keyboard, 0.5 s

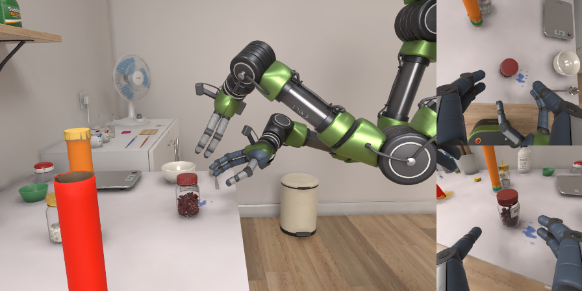R 7 281 854, -85 42 -31, -34 0 94, 95, tips 0 -57 145, 12 56 147, -12 55 146. L -36 181 805, -49 86 12, 2 -13 99, 80, tips 0 49 146, 12 -48 147, -12 -48 146. Camera 1117, -1 23 97, 100 2 0

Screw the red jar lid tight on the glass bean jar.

esc
